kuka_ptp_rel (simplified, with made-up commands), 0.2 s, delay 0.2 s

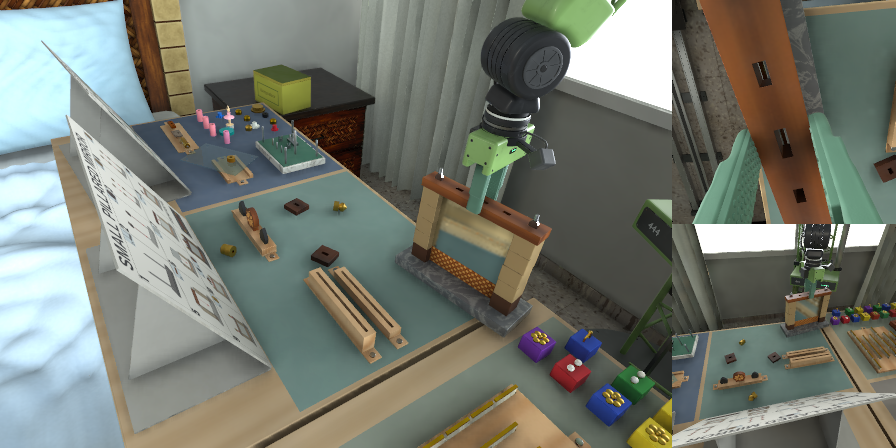R joints -8 24 122 0 34 59, 670 90 187, 0 0 -100, 77 63 0, 35. Torso joints 573. Base. Camera 957 686 585, -6 -80 -59, -100 4 4

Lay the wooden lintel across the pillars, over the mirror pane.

GRIP(50.0)
